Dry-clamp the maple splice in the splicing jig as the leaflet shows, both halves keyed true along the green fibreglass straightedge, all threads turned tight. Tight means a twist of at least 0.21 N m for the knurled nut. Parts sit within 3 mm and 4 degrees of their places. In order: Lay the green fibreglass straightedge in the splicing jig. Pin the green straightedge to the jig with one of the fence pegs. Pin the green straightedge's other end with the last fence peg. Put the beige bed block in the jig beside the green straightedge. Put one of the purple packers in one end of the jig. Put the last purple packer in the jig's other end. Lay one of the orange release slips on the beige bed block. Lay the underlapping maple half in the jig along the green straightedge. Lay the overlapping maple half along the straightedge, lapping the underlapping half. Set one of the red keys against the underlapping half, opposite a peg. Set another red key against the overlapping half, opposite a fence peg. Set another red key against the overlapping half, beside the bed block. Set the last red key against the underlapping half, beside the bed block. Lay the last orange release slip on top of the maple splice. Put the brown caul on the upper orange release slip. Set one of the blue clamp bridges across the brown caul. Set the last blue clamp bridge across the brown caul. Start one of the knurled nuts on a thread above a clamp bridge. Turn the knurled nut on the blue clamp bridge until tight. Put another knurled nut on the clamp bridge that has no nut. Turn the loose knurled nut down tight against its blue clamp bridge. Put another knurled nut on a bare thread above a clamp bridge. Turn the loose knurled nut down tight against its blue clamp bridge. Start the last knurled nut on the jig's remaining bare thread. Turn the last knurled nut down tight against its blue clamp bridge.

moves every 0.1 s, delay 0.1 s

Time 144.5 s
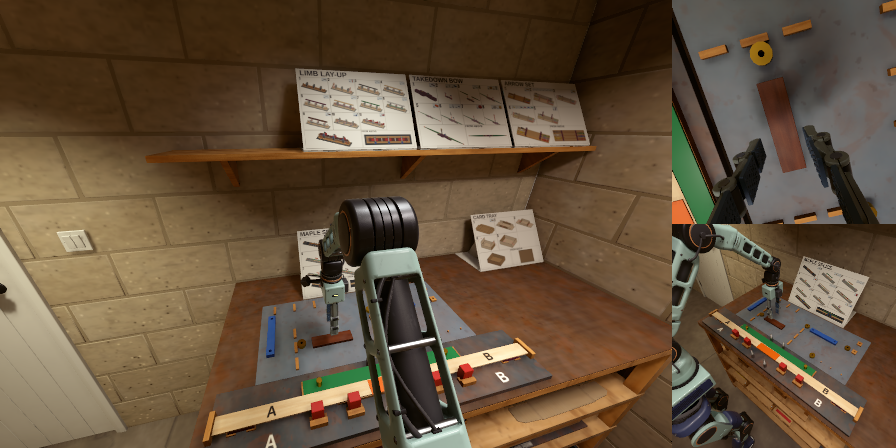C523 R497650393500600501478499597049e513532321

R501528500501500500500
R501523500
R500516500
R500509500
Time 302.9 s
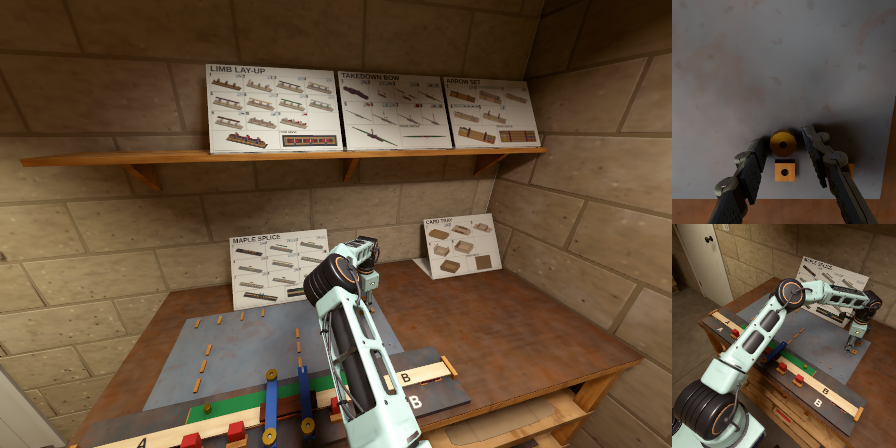C523 R526663424499600501452499588046e498571343

hold
hold
hold
hold
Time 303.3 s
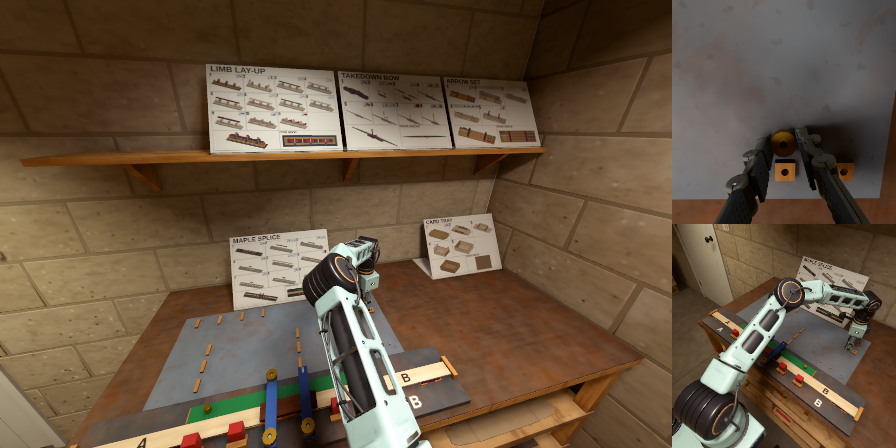C523 R526663424499600502452498588030e498570343

hold
R500498500
R499488499500498500500
R497477497500494500500
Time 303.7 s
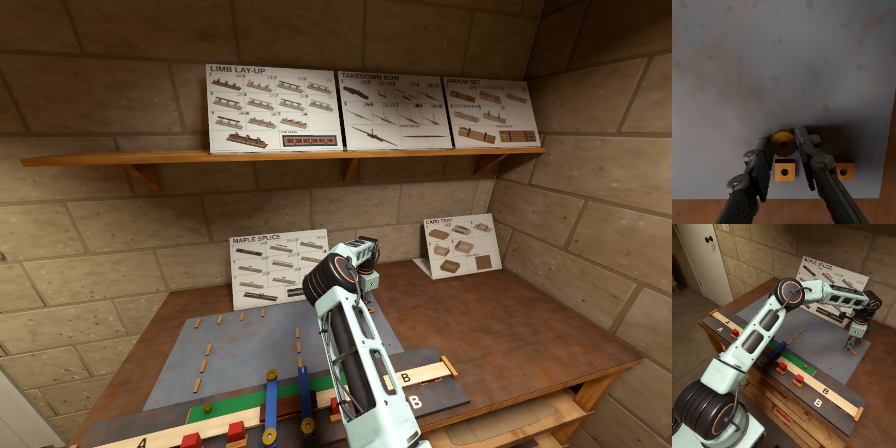C523 R526663424499600502452498588029e498570342

R492476490499483499500e492484490
R488482482499471499500e487480486
R485489479500465500500
R485492478500463500500
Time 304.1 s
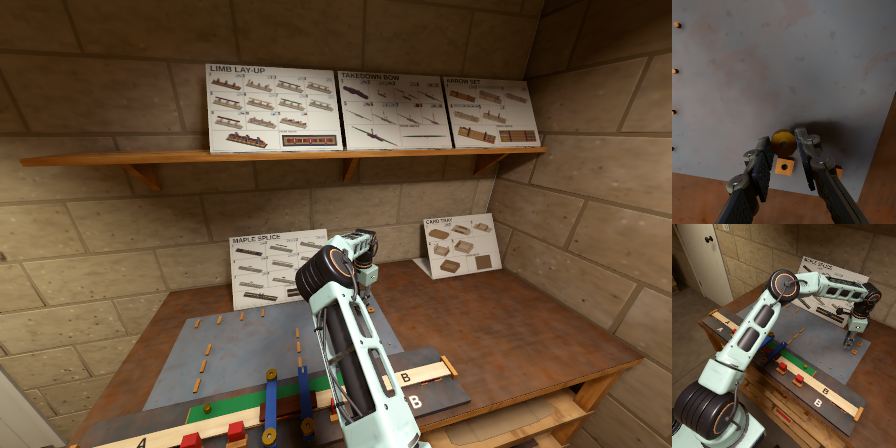C523 R523654420499600502431498573029e494562338

R484495478499463499500
R483496478499463499500
R484495478499462499500e494480483
R485495478499463499500e495481483
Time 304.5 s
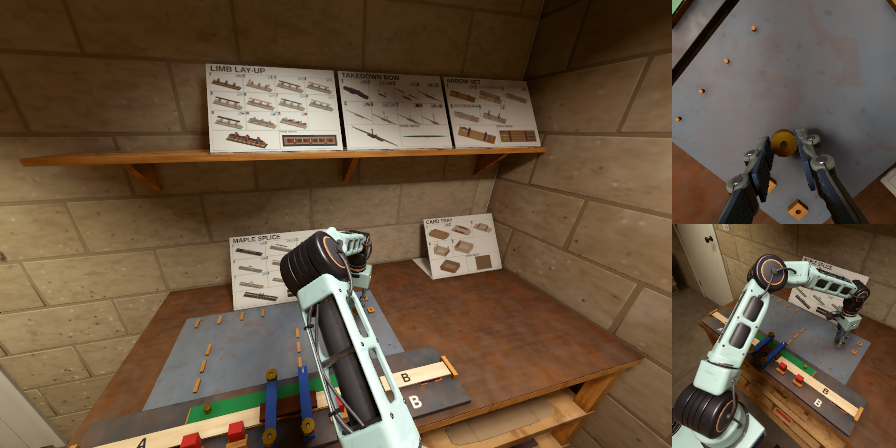C523 R516651410499600502403499525029e491551330

R484495478499462500500e498481483
R484495478499462500500
R484495478499463500500
R484495478499463500500
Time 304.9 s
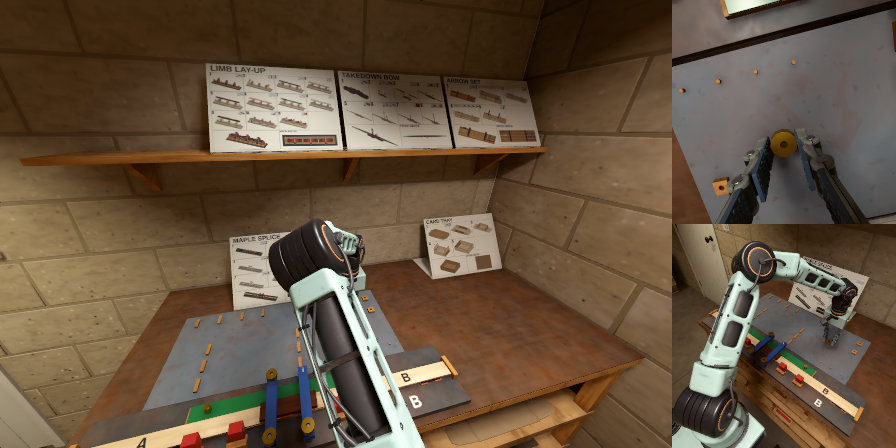C523 R509649401499600501405500468029e490542322

R484495477499462500500
R485495478500463500500e502484483
R485495478500463500500e502485483
R484496478499463499500e506485484
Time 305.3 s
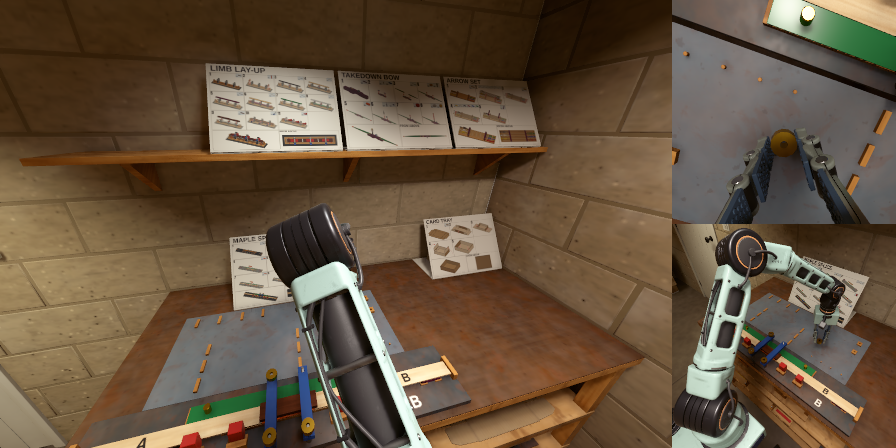C523 R502647391499600501437500422029e491534314

R484496478499463499500e508485485
R484495478499462500500e508486485
R484495478499463500500e508487485
R484495478499463500500e508488485
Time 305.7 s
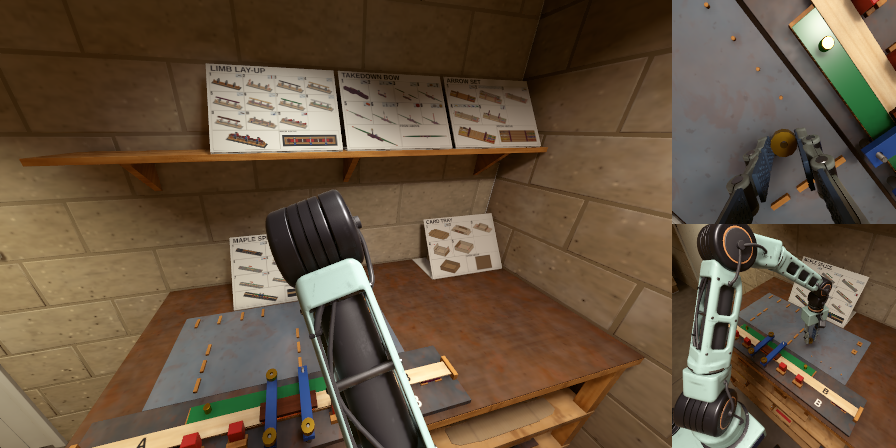C523 R495645381500600500489500401029e494528307

R484495479499463501500e508489486
R484495478499463501500
R485495478499463500500
R485495478499463500500
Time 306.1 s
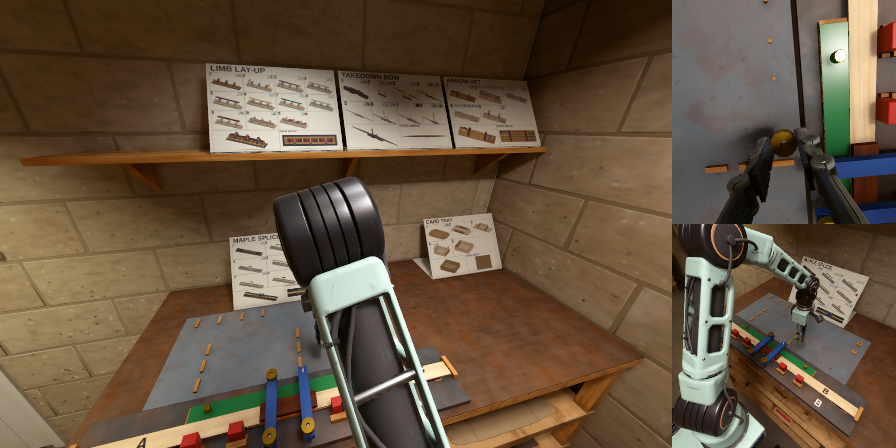C523 R488643372500600500544500410029e498522301

R484496478499463500500
R484496479499463501500
R485495480499465501500
R488497482499469500500
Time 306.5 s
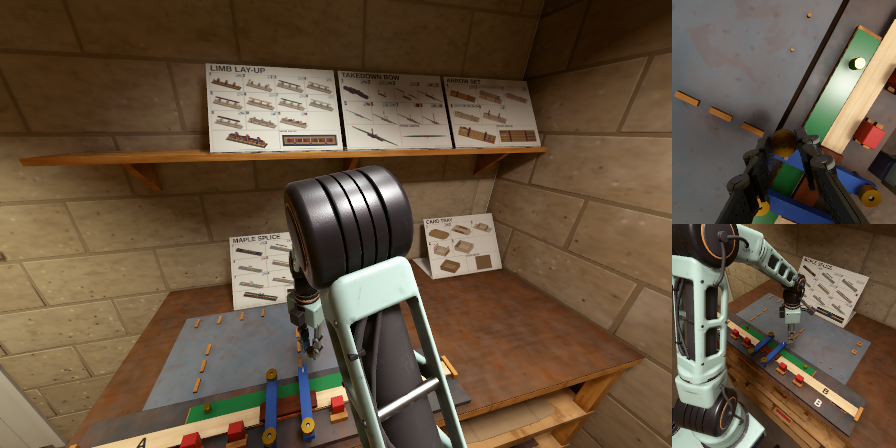C523 R481641362501600499586499449029e502519295

R492504487500479500500
R495511492500488500500e495501500
R497509497499495501500
hold
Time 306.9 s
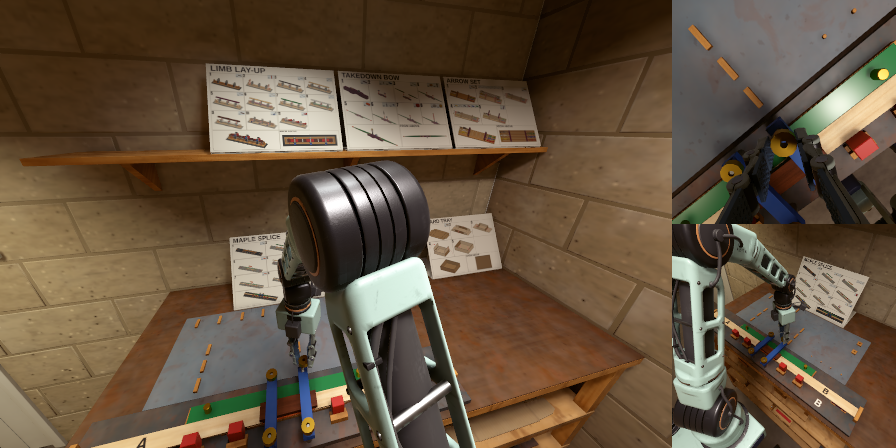C523 R477643356501600500598499481029e502518293

R500500500500500500500
hold
hold
R498504502501500500500
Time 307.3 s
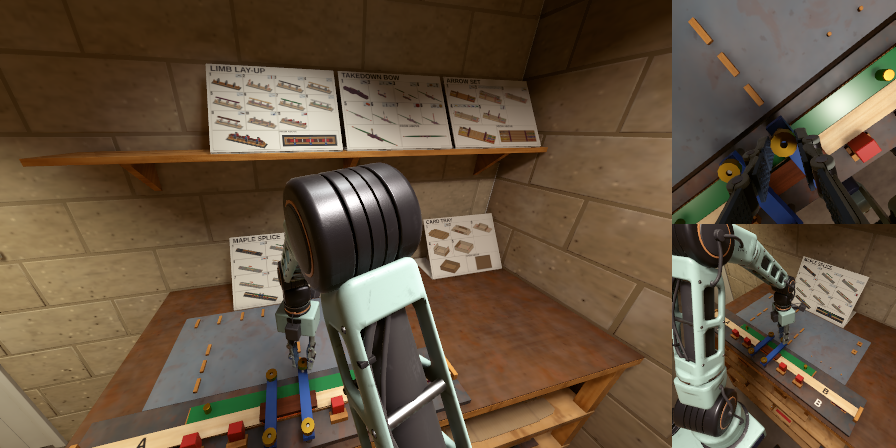C523 R477644356501600499598499482029e502518294

R497508503
R497510502
R499508501
R500507500
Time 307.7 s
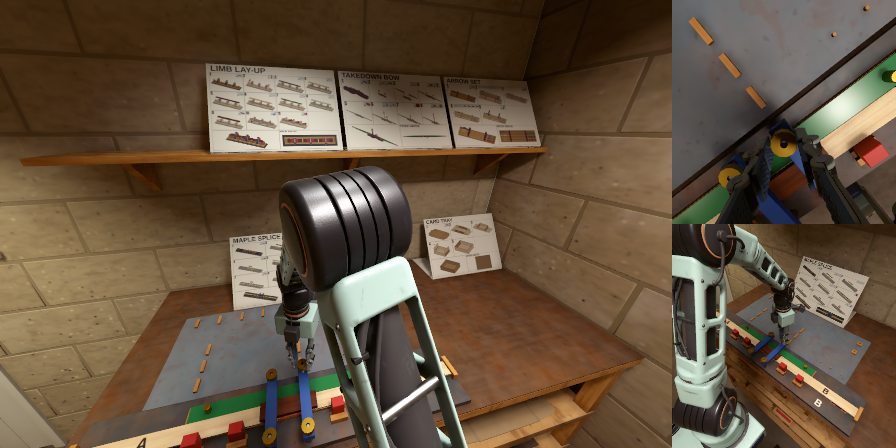C523 R476646357501600500598499482029e500519295

R500507499
hold
R500503500
hold
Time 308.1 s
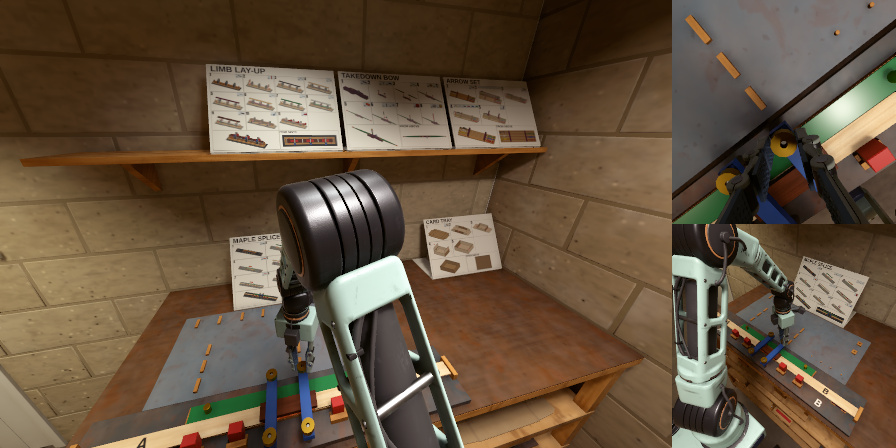C523 R476649357501600500598499482029e500520297

hold
R500503500500508500500
R500503500500518500500
R500503500500533500500
R500503500501546500500
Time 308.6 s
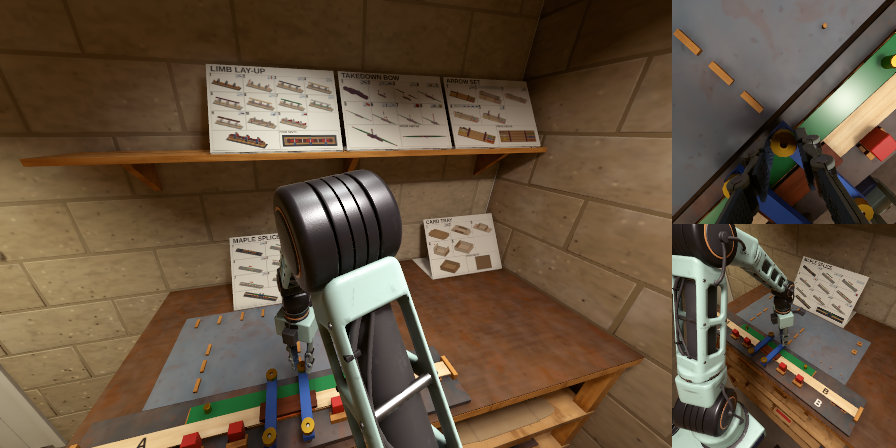C523 R476649357501600500593499464029e499520296

R500503500501551500500e486503494
R500503500500553500500
R501503500500553499500
R501503499500553499500
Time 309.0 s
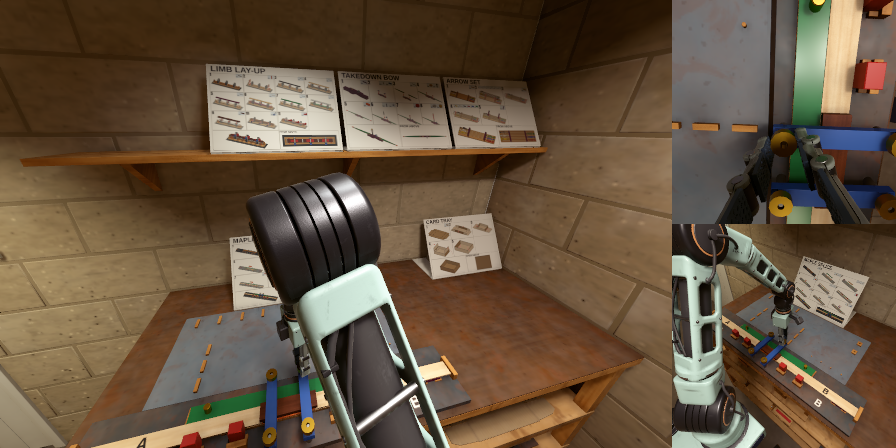C523 R476649357500600500543500410029e494521294

R501503499500554499500
R501503499500553499500e483505493
R501503499500552499500
R501503499500553499500
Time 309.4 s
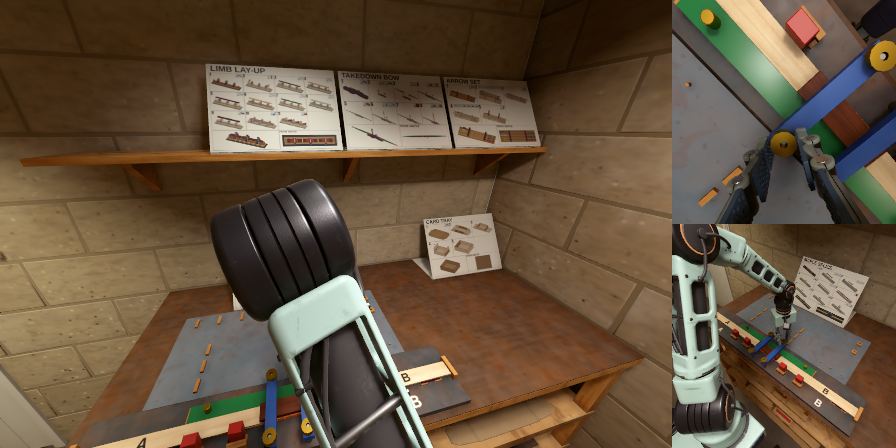C523 R476649357500600500466500406029e489522292

R501503499500553499500
R501503499500554499500e480508492
R501503499500553499500
R500503499500553499500
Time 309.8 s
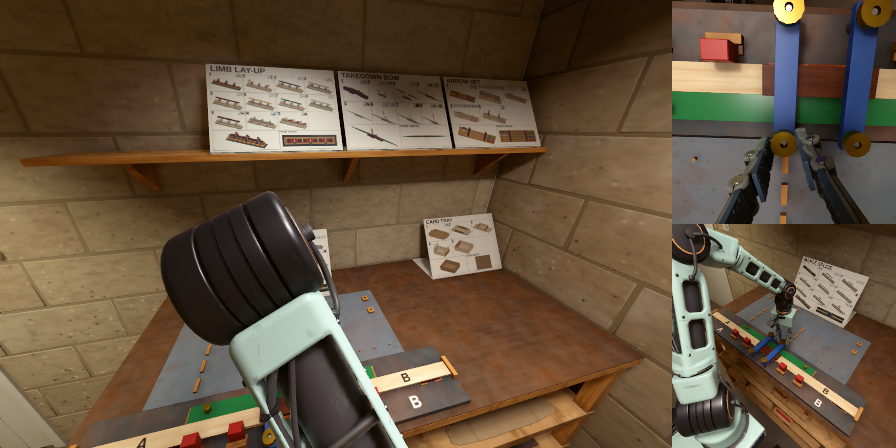C523 R476649357499600500409499459029e483524289

R500503499500552499500
R500503499500553499500e477513491
R500503499500553499500
R500502499500553499500
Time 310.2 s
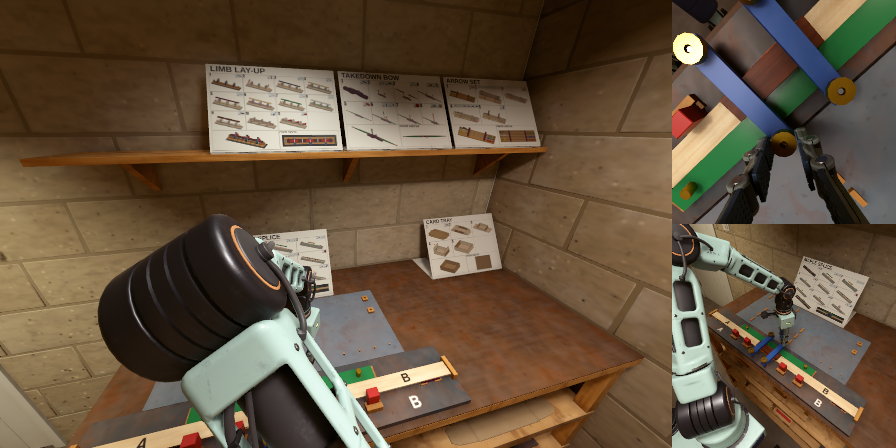C523 R476649357499600500407499536029e475528285

R500502499500552499500
R500502499500553499500e476519492
R500502499500553499500
R500502499500553499500
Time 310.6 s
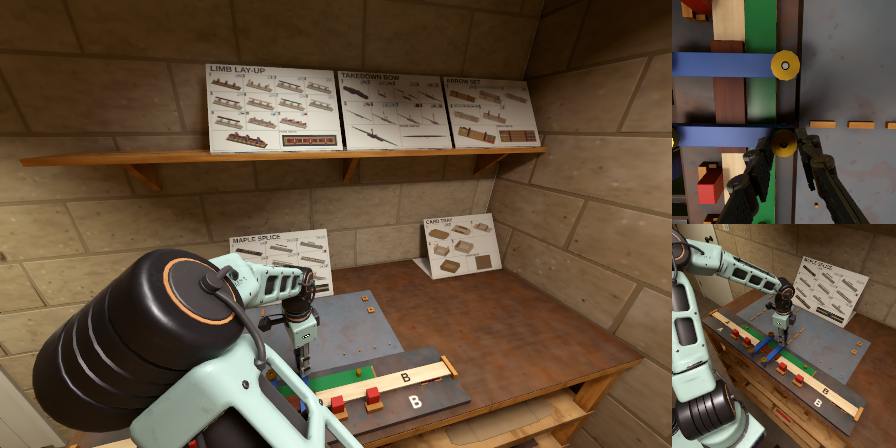C523 R476649357499600501460499592029e467534282

R500502500499552499500
R500502500500553499500e479522495
R499502500500553499500
R500502500500554500500
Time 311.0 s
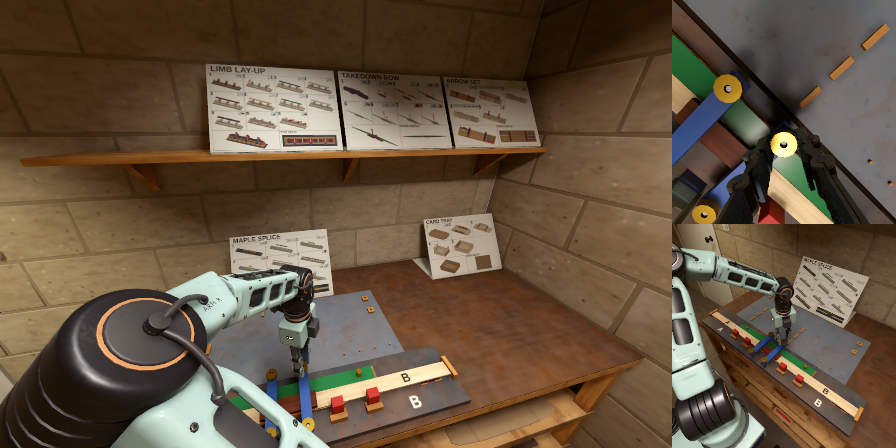C523 R476649357500600500537500593029e458542279

R500502500500552500500e483522495
R500502501500549499500
R500502501500531499500
hold
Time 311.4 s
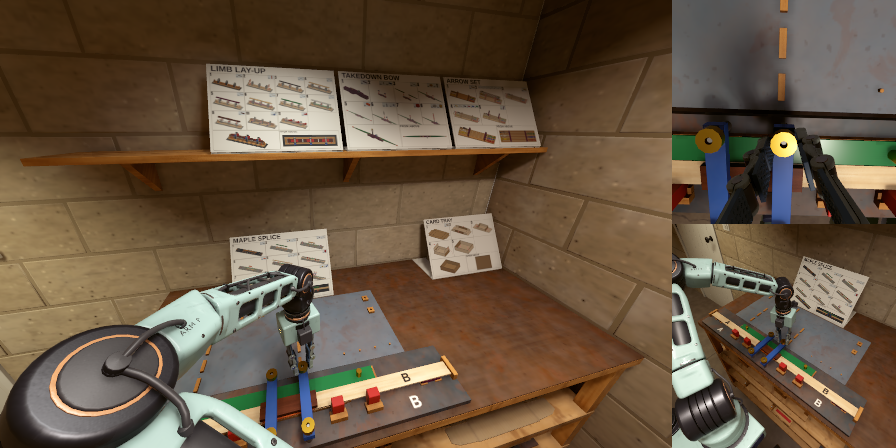C523 R476649357500600500589500545029e452550277

hold
hold
R500502501501493500510
R500502501500483500507
